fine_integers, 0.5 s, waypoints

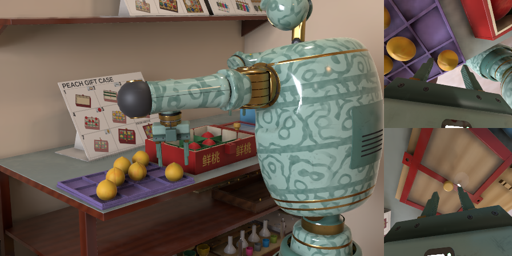R 626 -332 98, 0 0 -100, -71 -70 0, 46. L 359 277 69, 0 -8 -100, -69 -72 6, 68. Base. Camera -762 1310 523, 69 -69 -22, -70 -71 0
62609,-33198,9793,-28955,12179,-25,4601,35907,27715,6936,28451,-11450,514,6777,0,0,0

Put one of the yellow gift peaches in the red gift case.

62608,-33203,9792,-28954,12178,-24,4601,35927,27698,5145,28451,-11448,550,6777,-6,-2,-2
